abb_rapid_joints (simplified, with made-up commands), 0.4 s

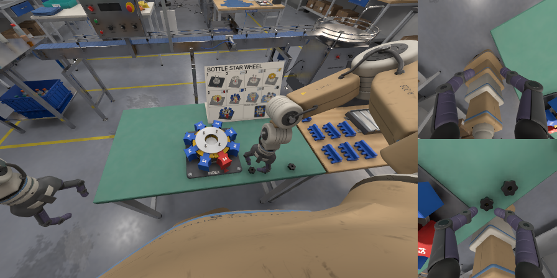R joints 91 43 -125 124 -60 -18 -49, 270 -289 54, 0 0 -100, -82 -57 0, 30, tips 0 -26 145, 0 20 145. L joints 107 58 -117 130 -75 -2 -55, 289 346 153, 0 0 -100, 83 -56 0, 47, tips 0 32 146, 0 -32 146. Torso joints 581. Base. Head -17 54. Camera 86 -21 620, 55 -17 -81, -30 -95 0
T_ROB_R: MoveAbsJ [91.0,43.1,-125.0,123.9,-60.0,-18.1,-48.7], v10, fine, tool0;
T_ROB_R: g_MoveTo 29.8;
T_ROB_R: Set_thumb [0.0,-26.0,144.9];
T_ROB_R: Set_index [0.0,20.3,144.9];
T_ROB_L: MoveAbsJ [107.1,58.4,-116.8,129.6,-74.9,-1.5,-55.2], v10, fine, tool0;
T_ROB_L: g_MoveTo 47.4;
T_ROB_L: Set_thumb [0.0,32.3,145.6];
T_ROB_L: Set_index [0.0,-31.7,146.1];
Set_torso [580.9];
Set_base [0.0,0.0,0.0];
Set_head [-17.3,54.4];

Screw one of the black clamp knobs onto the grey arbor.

T_ROB_R: MoveAbsJ [91.0,42.7,-124.9,123.8,-60.0,-18.1,-48.4], v10, fine, tool0;
T_ROB_R: g_MoveTo 42.1;
T_ROB_R: Set_thumb [0.0,-29.3,146.4];
T_ROB_R: Set_index [0.0,29.1,147.1];
T_ROB_L: g_MoveTo 47.5;
T_ROB_L: Set_thumb [0.0,32.2,145.6];
Set_head [-17.2,54.4];
